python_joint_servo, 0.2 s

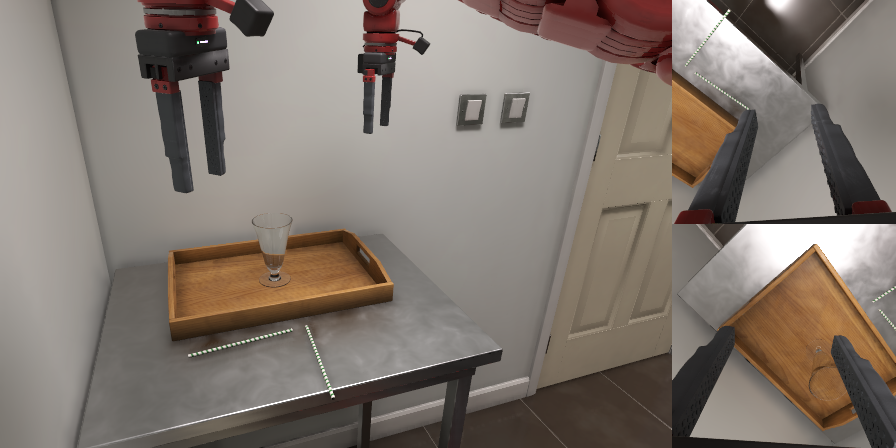R joints 50 35 -27 4 13 -38 9, 670 -240 370, 0 0 -100, 0 100 0, 80. L joints 55 36 -25 5 19 -39 7, 663 289 409, 3 -5 -100, -5 100 -6, 44. Torso joints 855. Camera 337 637 548, 40 -83 -40, -90 -44 1
right.servo_j([0.870, 0.609, -0.477, 0.071, 0.229, -0.665, 0.165])
right.gripper.move(0.080)
left.servo_j([0.958, 0.623, -0.444, 0.088, 0.327, -0.685, 0.128])
left.gripper.move(0.044)
torso.move(0.855)

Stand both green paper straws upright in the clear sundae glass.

right.servo_j([0.866, 0.609, -0.475, 0.070, 0.229, -0.664, 0.163])
left.servo_j([0.893, 0.572, -0.388, 0.110, 0.415, -0.647, 0.391])
